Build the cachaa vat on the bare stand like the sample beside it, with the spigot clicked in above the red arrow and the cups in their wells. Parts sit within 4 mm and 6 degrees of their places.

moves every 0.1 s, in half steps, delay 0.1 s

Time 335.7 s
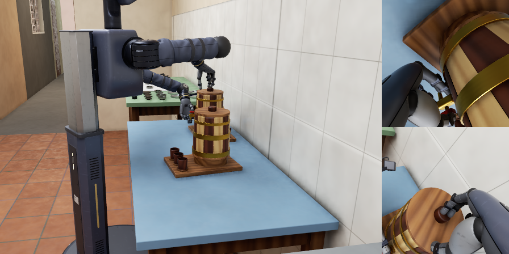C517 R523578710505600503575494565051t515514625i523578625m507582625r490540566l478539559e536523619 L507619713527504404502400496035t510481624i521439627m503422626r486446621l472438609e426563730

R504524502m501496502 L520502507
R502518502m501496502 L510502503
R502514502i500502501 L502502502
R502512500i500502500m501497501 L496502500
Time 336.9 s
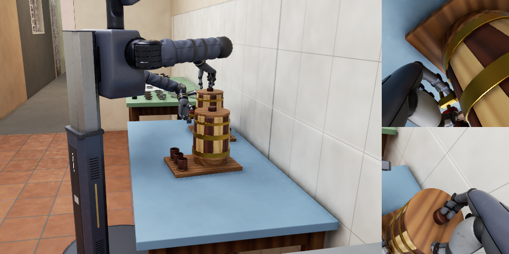C517 R523578711502600501575498566049t515514625i523579625m506578626r490540566l478539559e536522620 L505619712530504405499400496035t514480624i521438627m504422626r488447620l472438609e418562733

R498504496m500502500 L494504500t500501500i500499500m500499500r500499500l500499500
R498494498 Lt500502500i500498500m500498500r500497500l500497500
R500482498 Lt499503500i500497500m500497500r500496500l500496500
R504464498 L494502504t499503500i500496500m500496500r500495500l500495500
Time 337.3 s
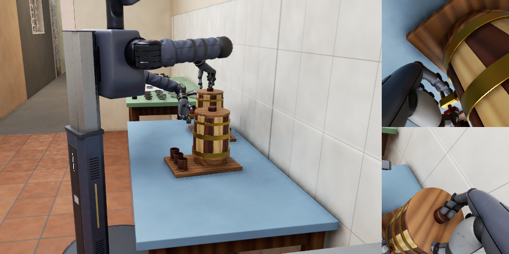C517 R523577711501600500575499566050t515514625i523579625m506580626r490540566l478539559e536522619 L504619712530504405500400496039t514483624i521437627m504420626r488446620l472437609e418563733

R510454493e503470488 L493500510t500510500i500484499m500489500r500479501l499483501
R515448487 L485500521i500480498m500491500r500474501l499480500
R521444483 L474502532t501504500i500485498m500496499r500479501l500485499e488492507
R527444480 L454510541t501499500m500503499r500490500l501493499e475494512
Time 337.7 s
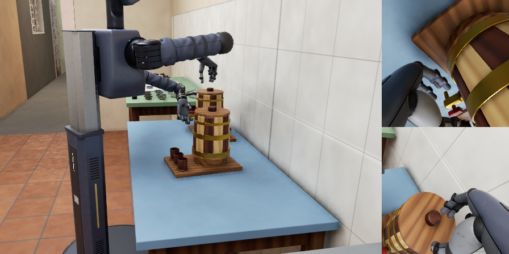C517 R525568709501600500575499566050t515514625i523579625m506580626r490540566l478539559e537517617 L503619715530504405500400496060t514491624i521423626m504410626r487427621l471421610e417562734

R533444478 L441516544i500499500m500506500r500496500e463498512
R529450478 L432522538m500506500
R525458480 L436522530
R519472485 L449518521
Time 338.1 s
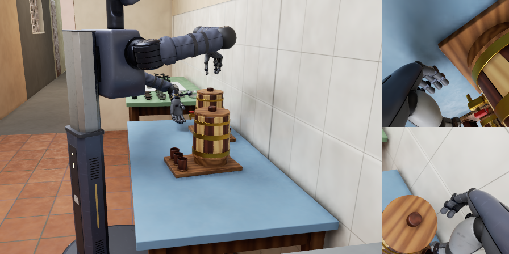C517 R531557705500600500575499566050t515514625i523579625m506580626r490540566l478539559e539512611 L491622723530504405500400496060t515490624i521416625m504415625r487416621l472414609e410562736

R511482491 L467512512
R506492496 L484506505
hold
hold
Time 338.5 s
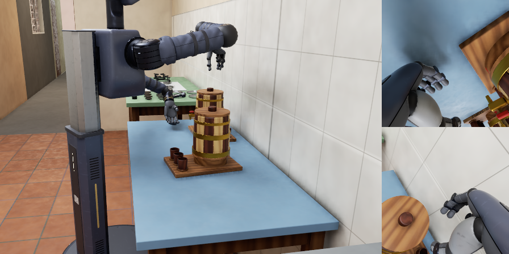C517 R534552703500600500575500566050t515514625i523579625m506580626r490540566l478539559e540510609 L483625726530504405500400496059t515490624i521416626m504417625r487416621l472414609e404562737

hold
hold
hold
hold
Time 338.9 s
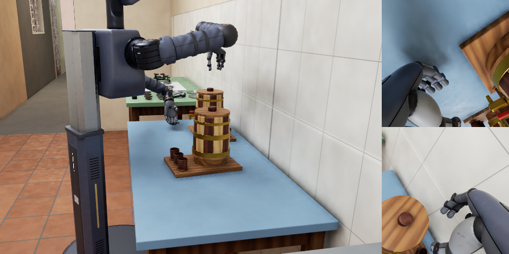C517 R534552703500600500575500566050t515514625i523579625m506580626r490540566l478539559e540510608 L483625726530504405500400496059t515490624i521416626m504417625r487416621l472414609e404562737

hold
hold
L500500500
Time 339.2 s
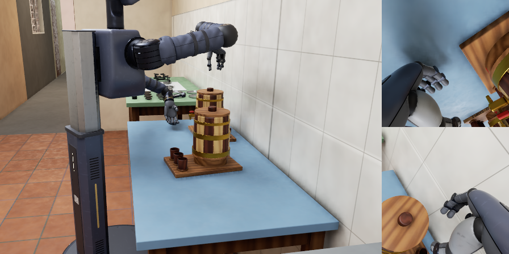C517 R534552703500600500575499566050t515514625i523579625m506580626r490540566l478539559e540510609 L483625726530504405500400496059t515490624i521416626m504417625r487416621l472414609e404562737

hold
hold
hold
hold
R500500500
done
